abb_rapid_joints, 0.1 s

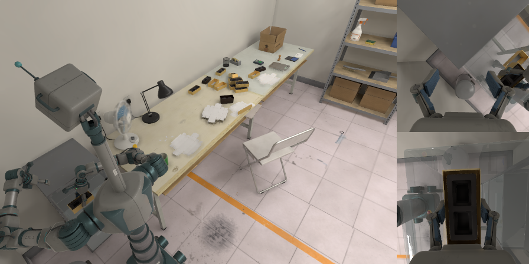R joints 62 13 -75 89 -109 74 -20, 454 97 848, -5 41 -91, 100 0 -5, 65. L joints 73 39 -59 83 -104 82 -8, 631 203 994, 29 -29 -91, -71 -70 0, 96. Torso joints 365. Base. Camera -677 240 2148, 49 -57 -66, -77 -63 -3
T_ROB_R: MoveAbsJ [62.4,13.1,-75.0,88.8,-108.5,74.4,-20.2], vmax, fine, tool0;
T_ROB_R: g_MoveTo 65.4;
T_ROB_L: MoveAbsJ [73.2,38.8,-58.6,82.5,-104.4,82.4,-8.3], vmax, fine, tool0;
T_ROB_L: g_MoveTo 95.8;
Set_torso [365.1];
Set_base [0.0,0.0,0.0];

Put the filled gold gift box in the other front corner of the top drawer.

T_ROB_R: MoveAbsJ [58.8,11.0,-77.2,83.8,-110.5,70.3,-22.6], vmax, fine, tool0;
T_ROB_R: g_MoveTo 64.1;
Set_base [0.1,-0.2,0.0];
